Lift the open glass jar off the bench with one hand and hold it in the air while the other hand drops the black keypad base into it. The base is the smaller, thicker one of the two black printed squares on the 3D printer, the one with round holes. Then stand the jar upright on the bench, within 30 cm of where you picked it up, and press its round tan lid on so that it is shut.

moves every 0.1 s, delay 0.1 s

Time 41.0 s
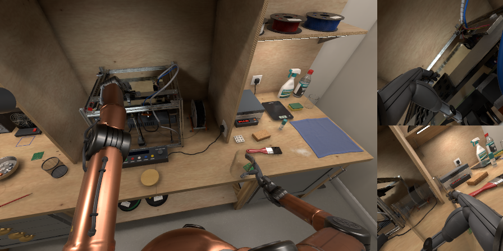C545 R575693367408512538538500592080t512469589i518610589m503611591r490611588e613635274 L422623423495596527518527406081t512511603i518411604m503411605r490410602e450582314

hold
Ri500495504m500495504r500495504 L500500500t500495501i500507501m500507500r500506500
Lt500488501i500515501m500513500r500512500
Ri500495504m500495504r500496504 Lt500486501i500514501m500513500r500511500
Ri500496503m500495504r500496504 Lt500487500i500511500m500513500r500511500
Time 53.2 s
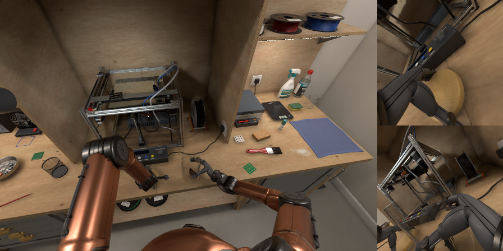C545 R507693363400505496495498600080t515481599i518586605m504585606r490585603e592645296 L449713354499600501544501410081t513526593i518402599m504406603r490403598e445594315

Lt500497502i500502501m500500499r500505503
Rt493524505i499477503m502485500 Lt500491505i500506502m500501499
Lt500485508i500509504m500503500
Li500508503m500505501
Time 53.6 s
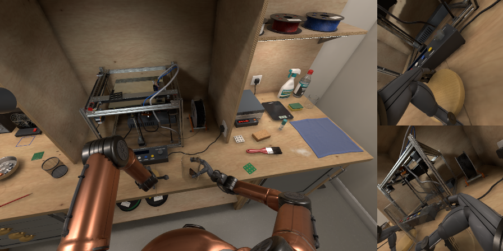C545 R507693363400505496495498600080t515481599i518586605m504585606r490585603e592645296 L449713354499600501544501410081t513524595i518404599m504407603r490408602e445594315

Lt500494503i500505503m500506502r500502500
Li500505503m500507502r500503500
R500502499 Lt500495501i499508503m500508502r500504500
Lt499495502
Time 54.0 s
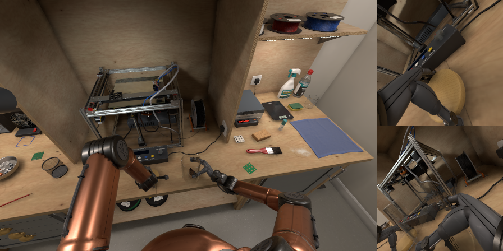C545 R508694363400505496496498600080t515481599i519586605m505585606r490585603e592645296 L448712354499600501544501410081t513517599i518406601m503409604r490411602e445594315

Lt499494502i499510503
L500498499t498493502i500510503m501508501
L500494500
L502486501500501499500t498492502i500511503m501509501r500501501
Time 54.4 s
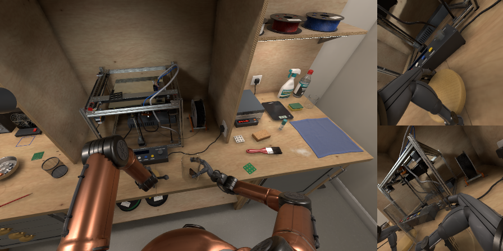C545 R507694363400505496496498600080t515481599i519586605m505585606r490585603e592645296 L449712354499600501544501410081t513516600i518408602m503410605r490413602e445592315

L505478500500503500500
L509469501500506500500
L513463501500509500500
L517459502500511500500t498494502r500503501
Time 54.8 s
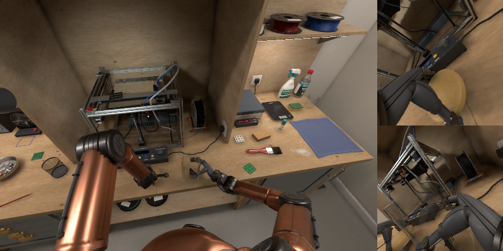C545 R507694363400505496495498600080t515481599i519586605m505585606r490585603e592645296 L451703355500600501540501408081t513516600i518408602m503410605r490413602e445585314

L519457502500512500500
L520457502499512500500e502462487
L521457502499512500500e503463485
L523460502500513500500e507467485
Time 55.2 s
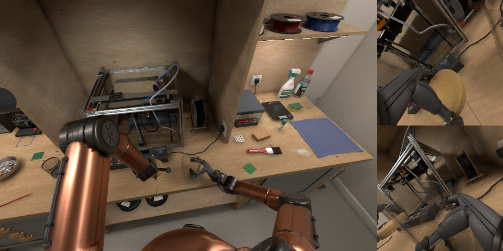C545 R507694363400505496495498600080t515481599i519586605m505585606r490585603e592645296 L459685356500600501524501403081t513517600i518408602m503410605r490413603e447568309

L528465503500513500500
L533473503500513500500
L538479504500513500500
L543486504500513500500
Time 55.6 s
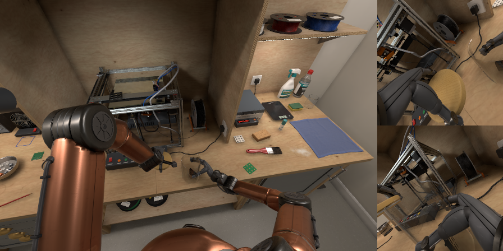C545 R507693363400505496495498600080t515481599i519586605m505585606r490585603e592645296 L473669357500600501502501400081t513517600i518408602m503410605r490413603e454554303

L546491504500512500500
L547496505500512499500
L546499505500512499500
L540503503500511500500
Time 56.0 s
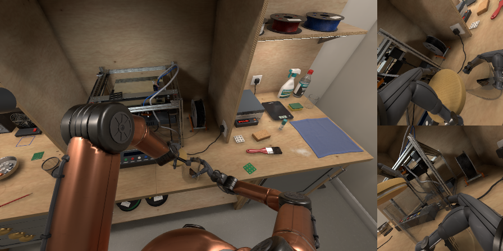C545 R507693363400505496495498600080t515481599i519586605m505585606r490585603e592645296 L492666359501600501483501401081t513517600i518408602m503410605r490413603e465555303

L534505503500510500500
L524505502500507500500i499510504r501504501
L514504501500504500500
L506501501
